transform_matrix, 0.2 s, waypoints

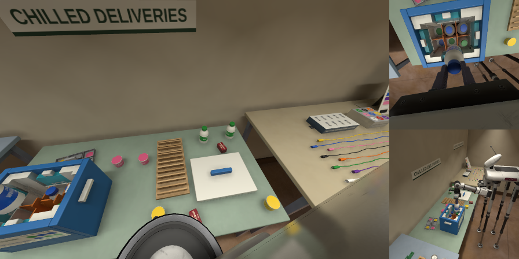R 564 410 364, -1 -1 -100, -13 -99 1, 31. Base. Camera 246 -32 659, 66 -28 -70, -39 -92 0
matrix: 0.991 -0.129 -0.014 0.564 -0.129 -0.992 -0.010 0.410 -0.013 0.012 -1.000 0.364; gripper: 0.031
base: 0.000 0.000 0.000

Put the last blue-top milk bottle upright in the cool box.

matrix: 0.976 -0.215 -0.011 0.580 -0.215 -0.977 -0.001 0.462 -0.011 0.004 -1.000 0.359; gripper: 0.021
